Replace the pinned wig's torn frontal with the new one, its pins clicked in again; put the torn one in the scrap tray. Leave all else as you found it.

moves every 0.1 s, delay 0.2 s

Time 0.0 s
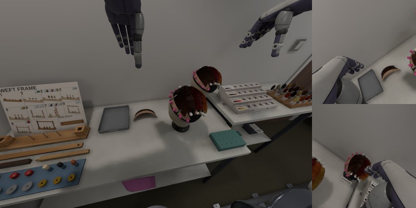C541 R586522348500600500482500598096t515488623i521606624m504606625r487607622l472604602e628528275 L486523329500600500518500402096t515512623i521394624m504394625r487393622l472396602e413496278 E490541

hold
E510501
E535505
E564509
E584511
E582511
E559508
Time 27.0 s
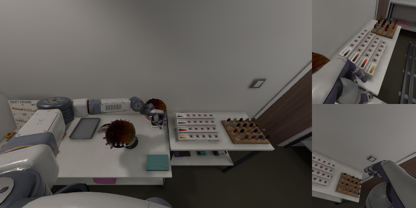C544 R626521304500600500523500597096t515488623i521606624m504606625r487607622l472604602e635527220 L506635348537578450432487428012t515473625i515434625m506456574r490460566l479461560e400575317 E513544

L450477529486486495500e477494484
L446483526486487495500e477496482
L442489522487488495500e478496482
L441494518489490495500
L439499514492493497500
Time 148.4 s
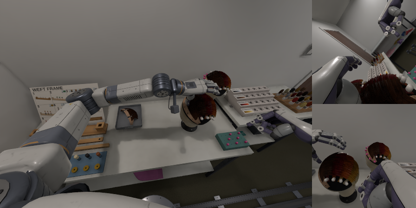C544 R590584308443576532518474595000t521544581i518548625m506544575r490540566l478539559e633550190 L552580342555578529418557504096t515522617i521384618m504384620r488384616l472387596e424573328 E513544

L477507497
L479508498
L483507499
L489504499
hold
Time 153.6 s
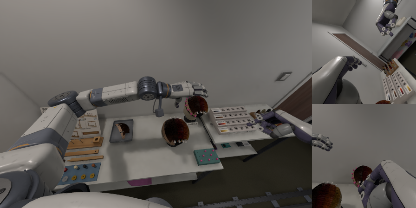C544 R591584308444576532518474595000t521544581i518548625m506544575r490540566l478539559e634550190 L540583341556578529418557505096t515522617i521384618m504384620r488384616l472387596e413574324 E513544

B522433511
B522432511
B522431511
B521433511
B519434511
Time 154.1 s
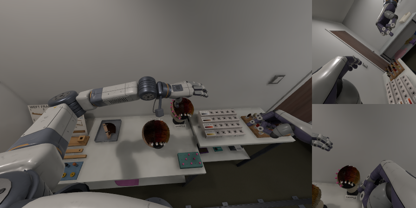C544 R590585308443576532518474595000t521544581i518548625m506544575r490540566l478539559e633550190 L540583341556578529418557505096t515522617i521384618m504384620r488384616l472387596e413574324 E513544

B517437510
B517441509
B515447509
B512451508
B510458507
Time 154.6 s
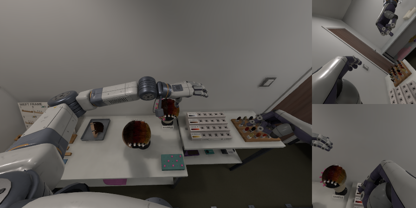C544 R590585308443576532518474595000t521544581i518548625m506544575r490540566l478539559e633550190 L540583341555578529418557505096t515522617i521384618m504384620r488384616l472387596e412574325 E513544

B509464505
B507471504
B505479503
B503488502
R497499500
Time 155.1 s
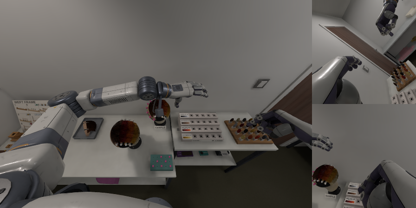C544 R590585308443576532518474595000t521544581i518548625m506544575r490540566l478539559e632550190 L540583341555578529418557505096t515522617i521384618m504384620r488384616l472387596e412574324 E513544

hold
hold
hold
hold
hold
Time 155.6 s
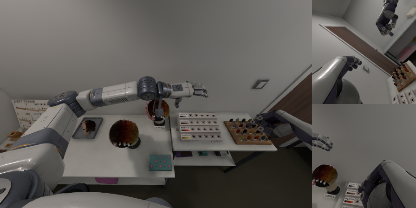C544 R591584308443576532518474595000t521544581i518548625m506544575r490540566l478539559e634550190 L540583341556578529418557505096t515522617i521384618m504384620r488384616l472387596e413574324 E513544

hold
hold
hold
hold
hold
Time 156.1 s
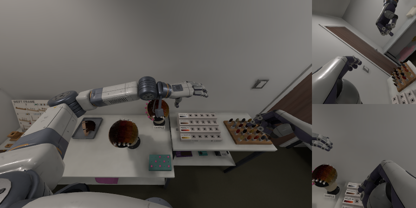C544 R591584308443576532518474595000t521544581i518548625m506544575r490540566l478539559e634550190 L540583341556578529418557505096t515522617i521384618m504384620r488384616l472387596e413574324 E513544

Li500501500
Lt500499501i500502501m501501500r500502501
Lt500496503i501505504m501503502r500526504l501510506
Lt500493505i502508506m502506504r501563488l503541510
Lt500492505m502508505r502568462l506568489
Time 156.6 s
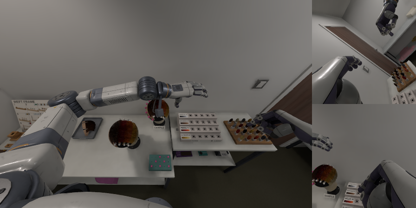C544 R590585308443576532518474595000t521544581i518548625m506544575r490540566l478539559e633550190 L540583341556578529418557505096t515521618i522386620m504385621r488391618l472389598e413574324 E513544

Li501506502r502545449l506559462
Lr501515463l502531459
Lr501502484l502506473
Lm500501500
Lr500500498
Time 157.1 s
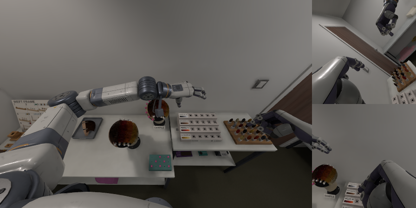C544 R590585308443576532518474595000t521544581i518548625m506544575r490540566l478539559e633550190 L540583341556578529418557505096t515512623i523395624m506393625r490460568l478461565e413574324 E513544

Lr500500499l501500498
L498500500t500488502i500510502m500507500
L492498499499499501500t500483502i500517502m500512500
L485500498497497503500t500485501m500512500l500500499
L480511500496495505500t500489500i500511500m500512500
L478526501495494506500t500490500i500510500m500512500
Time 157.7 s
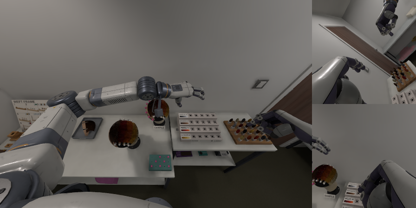C544 R590585308443576532518474595000t521544581i518548625m506544575r490540566l478539559e633550190 L538583341555579528417556503080t515500625i523408626m506403625r490460566l479461560e410573323 E513544

L478541503494494507500t500486500i500510500m500512500
L480550502493494507500t500488500i500511500m500512500
L482554500493494507500t500490500i500512500m500512500
L483556497494493507500t500491500i500513500m500512500
L485556494494493507500t500491500i500506500m500511500
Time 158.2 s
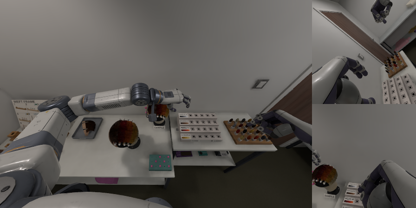C544 R591584308443576532518474595000t521544581i518548625m506544575r490540566l478539559e633550190 L528599341544586525412547490045t515482625i523424626m506421625r490460566l479461559e404579318 E513544

L486557492494494507500t500496500i500505500m500505500
L488556491494494507500
L489557489494494506500t501496499i500504499m500502499r500500499e499523486
L491556487495494506500t500498500i500500499m500502500r500499500
L491556485495494506500r500499500
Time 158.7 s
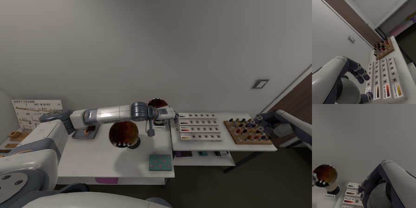C544 R591584308443576532518474595000t521544581i518548625m506544575r490540566l478539559e633550190 L520627338531593520409535476026t515474625i523435626m506432625r490460566l479461559e402591311 E513544

L493554482495494506500r500500501
L493555480494494506500
L494554479495494506500
L495554478495495506500
L496554477495495506500e509525482
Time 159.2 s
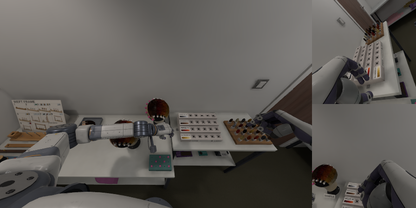C544 R590585308443576532518474595000t521544581i518548625m506544575r490540566l478539559e633550190 L516654329520597514410523464023t515472625i523434625m506434625r490460567l479461559e403605302 E513544

L497553476495495506500
L498549477495495505500
L499546478495495505500
L499541481496496504500
L499537485497496504500
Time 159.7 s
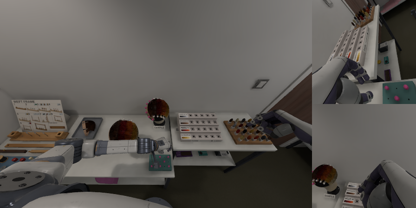C544 R590584308443576532518474595000t521544581i518548625m506544575r490540566l478539559e633550190 L514679318510599506411512455023t515472625i523434625m506434625r490460567l479461559e408616293 E513544

L500531490
L500525495499499502500
L500514499
hold
hold
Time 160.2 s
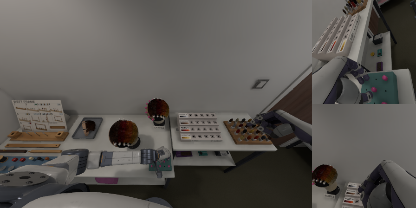C544 R590584308443576532518474595000t521544581i518548625m506544575r490540566l478539559e633550190 L513695313504600503413505451023t515472625i523434625m506434625r490460567l479461559e412622288 E513544

L500501500
L501505500
L502510501
L501513501
L500513501
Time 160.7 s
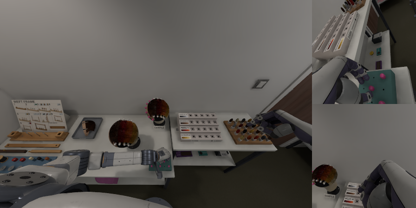C544 R591584308443576532518474595000t521544581i518548625m506544575r490540566l478539559e633550190 L514697312504600503413505451023t515472625i523434625m506434625r490460567l479461559e413623287 E513544

L500510500
L500507500
L500504500
L500502500
hold
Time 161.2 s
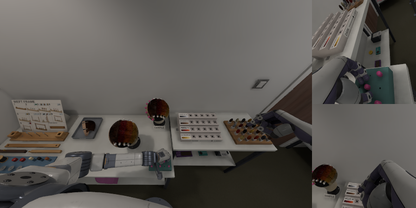C544 R590584308443576532518474595000t521544581i518548625m506544575r490540566l478539559e633550190 L514702313504600503413505451023t515472625i523434625m506434625r490460567l479461559e415624286 E513544

hold
Lt500493500i500503501m500505500
L500500501500499499500e500498503
Lt500493499i500505500m500506500e500498503
Lt500493500i500507500m500506500
Lt500495500i500506500m500505500
L500500500t500495500i500506500m500506500
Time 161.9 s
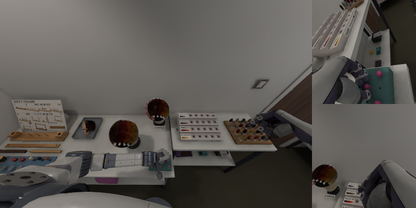C544 R590585308443576532518474595000t521544581i518548625m506544575r490540566l478539559e633550190 L514702313505600503413506450011t515465625i523438626m506440626r490460567l479461559e415624287 E513544

Lt500500499i500507499m500501499
Lt500495499i500503499m500502499r500500499
Lt501490497i499503499m500503498r500500498l500499499
Lt501488497i499501499r500500497l501500497
Lt501491498r500500497l501500497
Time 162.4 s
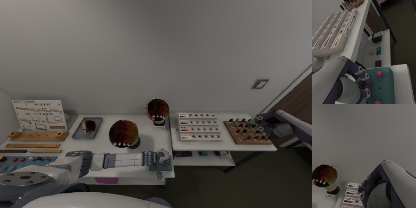C544 R590585308443576532518474595000t521544581i518548625m506544575r490540566l478539559e633550190 L514702313505600503413506450005t515464625i524445626m506443626r490460566l479461559e415624287 E513544

Lt501492498r500500497l501500497
Li500504499r500500497
L500499500t501490497i499505498m500505498r500500497l500499498
L500497500r500500497l500499498
L501493500t501489496l500499498
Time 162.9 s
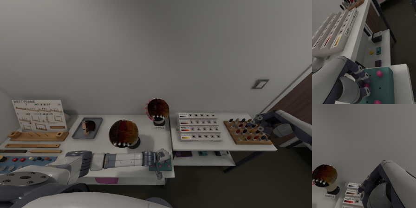C544 R590585308443576532518474595000t521544581i518548625m506544575r490540566l478539559e633550190 L514702313505600503413506450004t515462625i524444626m506443626r490460562l479461555e415624287 E513544

L501488500r500499497l500499498
L500482500l500499498
L499476500
L491473496500500497500m499506498r499499499l500499499
L478476488501500492500
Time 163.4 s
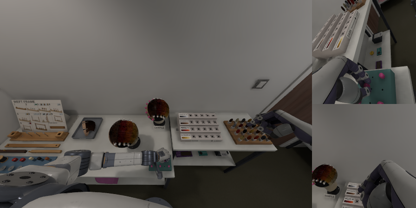C544 R590585308443576532518474595000t521544581i518548625m506544575r490540566l478539559e633550190 L514697313505600503413506450003t515462625i524444626m506443626r490459558l479459552e412622288 E513544

L463481480502500486500i499506498m500506497r500499499
L452486476502500482500t501488496r500499499
L445489475502500481500t501487496i499507498m500506497
L443492476503500481500r500499499
L443493478503500481500
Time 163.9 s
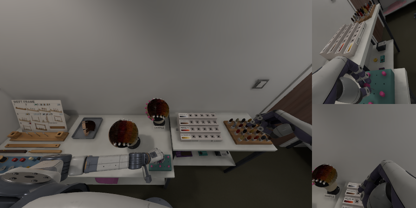C544 R590585308443576532518474595000t521544581i518548625m506544575r490540566l478539559e633550190 L500686306524597505416523450003t515461625i524444626m506444625r490458556l478458551e390614273 E513544

L441493480503501481500
L440492483503501481500
L438492486503500481500
L439490490503499481500
L439489494502499481500
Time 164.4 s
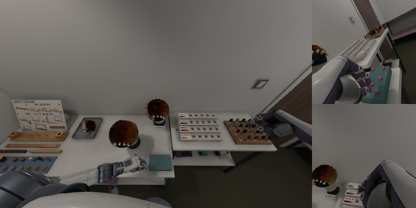C544 R590585308443576532518474595000t521544581i518548625m506544575r490540566l478539559e633550190 L474681297553584509428550453002t515461625i525444626m506444625r490457556l478458551e375603245 E513544

L440487498502500481500
L441485502503500482500
L442482507503500483500
L444480511502500483500
L446478515502500484500
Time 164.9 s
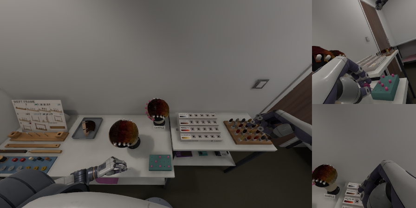C544 R590585308443576532518474595000t521544581i518548625m506544575r490540566l478539559e633550190 L446674295576564512447572455002t515461625i525444626m506444625r490457556l478458551e372596241 E513544

L449476520502500485500
L453474525502499489500
L458473530501500492500
L462470534
L467469538500500498500i498507497
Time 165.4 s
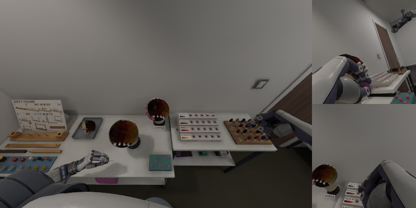C544 R590585308443576532518474595000t521544581i518548625m506544575r490540566l478539559e633550190 L422662304588545515465583457002t515461625i525444626m506444625r490457556l478458551e371595247 E513544

L473469540
L479471542
L485473542
L492476540t501491497i498506498m500504498
L500482534
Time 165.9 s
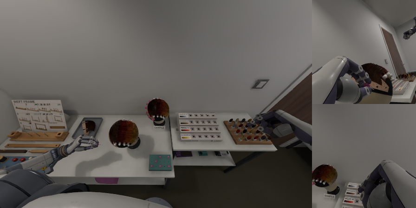C544 R590585308443576532518474595000t521544581i518548625m506544575r490540566l478539559e633550190 L409647323589543514467584458002t515461625i524444625m506444625r490457556l478458551e369591257 E513544

L508490528
L513498519
L515504510
L512505504
hold
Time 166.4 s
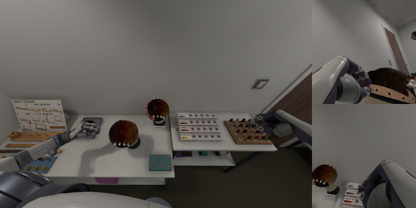C544 R590585308443576532518474595000t521544581i518548625m506544575r490540566l478539559e633550190 L411641337589543514467584458003t515462625i524444626m506444625r490457556l478458551e371593262 E513544

hold
hold
hold
L501501499501499499500
L503502499501499498500
L504503499
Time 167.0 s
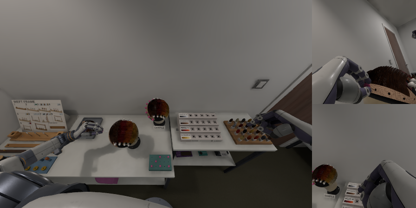C544 R590585308443576532518474595000t521544581i518548625m506544575r490540566l478539559e633550190 L413642338589543514467584458003t515462625i524444626m506444625r490457556l478458551e371594262 E513544

L503502500
L503502500
hold
L502501500
L501501500
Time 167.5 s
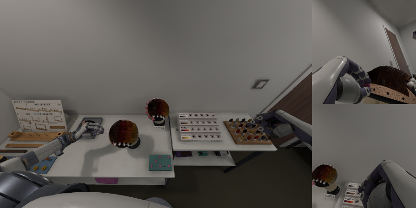C544 R590585308443576532518474595000t521544581i518548625m506544575r490540566l478539559e633550190 L414643337590541516469585458003t515462625i524444626m506444625r490457556l478458551e372595262 E513544

L502501500
L502501501
L503501501
L504502501
L505503500
